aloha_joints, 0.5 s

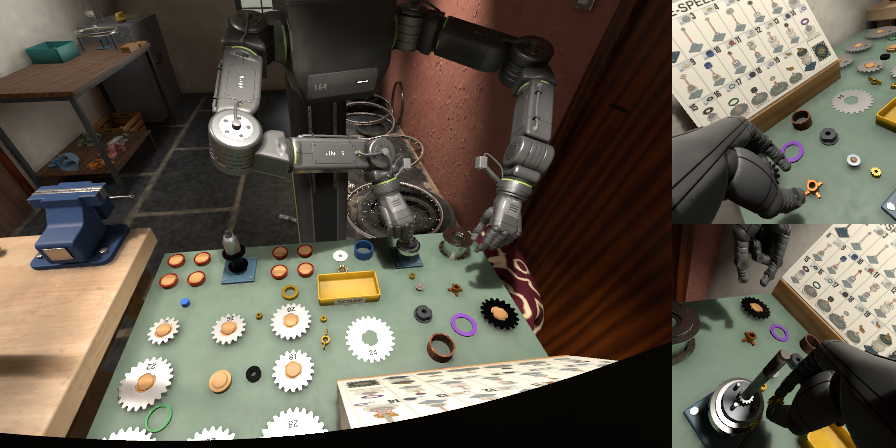R joints 68 24 -100 108 26 -73 98, 471 15 893, 0 12 -99, 100 4 0, 1, tips 13 30 104, 13 50 105, 6 37 53, -9 35 48, -18 35 43. L joints 79 44 -103 84 99 -29 10, 578 132 929, -17 -30 -94, -88 48 0, 11, tips 12 -22 105, 12 -56 106, 6 -36 63, -8 -34 55, -18 -33 50. Torso joints 791. Base. Camera 910 -321 1404, -70 27 -66, 36 93 0
[1.381, 0.768, -1.794, 1.472, 1.726, -0.504, 0.169, 0.14, 0.012, -0.022, 0.105, 0.012, -0.056, 0.106, 0.006, -0.036, 0.063, -0.008, -0.034, 0.055, -0.018, -0.033, 0.050, 1.183, 0.412, -1.748, 1.886, 0.445, -1.283, 1.717, 0.01, 0.013, 0.030, 0.104, 0.013, 0.050, 0.105, 0.006, 0.037, 0.053, -0.009, 0.035, 0.048, -0.018, 0.035, 0.043, 0.791, 0.000, 0.000, 0.000]

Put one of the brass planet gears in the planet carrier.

[1.382, 0.769, -1.794, 1.473, 1.724, -0.504, 0.171, 0.14, 0.012, -0.022, 0.105, 0.012, -0.056, 0.106, 0.005, -0.036, 0.063, -0.008, -0.034, 0.055, -0.018, -0.033, 0.049, 1.204, 0.385, -1.777, 1.903, 0.460, -1.329, 1.786, 0.00, 0.014, 0.038, 0.102, 0.015, 0.041, 0.103, 0.006, 0.037, 0.053, -0.009, 0.036, 0.048, -0.018, 0.035, 0.043, 0.790, 0.000, 0.000, 0.000]
